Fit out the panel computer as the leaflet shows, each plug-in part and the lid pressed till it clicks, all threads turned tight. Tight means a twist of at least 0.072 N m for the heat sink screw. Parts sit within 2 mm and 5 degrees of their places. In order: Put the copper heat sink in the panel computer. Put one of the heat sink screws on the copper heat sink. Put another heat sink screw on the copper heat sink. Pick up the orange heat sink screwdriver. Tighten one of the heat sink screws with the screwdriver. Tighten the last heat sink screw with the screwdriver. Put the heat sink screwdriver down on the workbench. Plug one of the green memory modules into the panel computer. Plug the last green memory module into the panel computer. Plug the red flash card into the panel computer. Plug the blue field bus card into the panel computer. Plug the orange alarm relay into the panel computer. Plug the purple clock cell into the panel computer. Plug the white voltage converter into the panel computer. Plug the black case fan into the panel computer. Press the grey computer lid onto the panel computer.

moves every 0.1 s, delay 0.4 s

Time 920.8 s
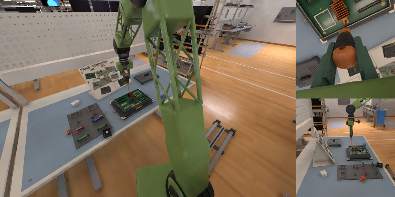C542 R454608425500600500409500460031e501486337

R500504500500542500500
R500504500500543500500
R500504500500543500500
R499504500500542500500
R500505500499542500500
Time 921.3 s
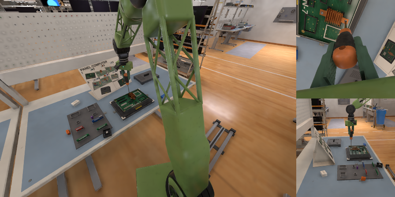C542 R453608425500600500406500534031e501486337

R500505500500542500500
R500505500500542500500
R499505500500542500500
R500505500499542500500
R500505500499542501500
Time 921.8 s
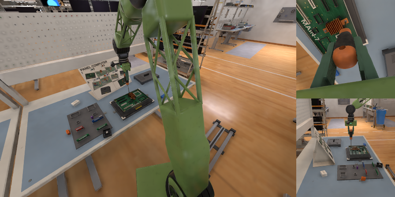C542 R453608425500600500457500590031e501486337

R500505500500542500500
R499505500500542500500
R500505500499532500500
R500505500499515501500
hold
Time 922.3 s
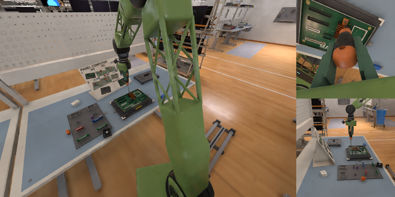C542 R453608425500600500532500595031e501486337

hold
R499504500
R500501500
R500499500500498500500
R499498499500484500500
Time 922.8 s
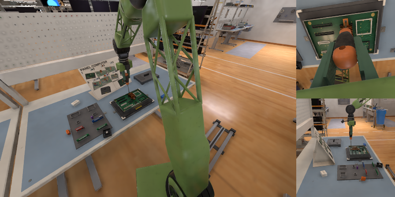C542 R453608425500600500568500573031e500486337

R499498499500468500500
R500499499499461501500
R500500500499459501500
R500500500500459500500
R500500499500459500500
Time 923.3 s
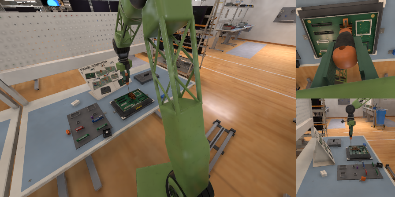C542 R453607425501600500561499579031e501486337

R500500499500459500500
R500500500500459500500
R500500500500459500500
R501500500500459500500
R501500499500459500500
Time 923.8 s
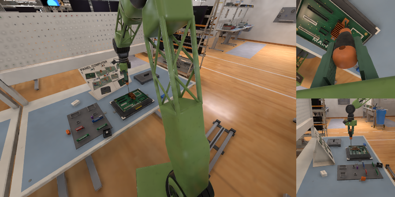C542 R453607425500600500490500599031e501486337

R500500499500459500500
R500500500500459500500
R500500500500459500500
R501500500500459500500
R501499500500459500500
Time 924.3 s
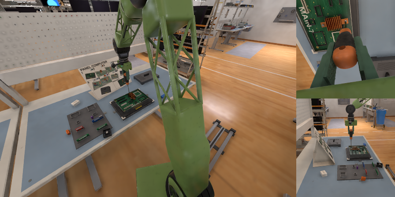C542 R454607425500600500423500564031e501486337

R500500500500459500500
R500500500500459500500
R500500500500459500500
R501500500500459500500
R500500500500459500500
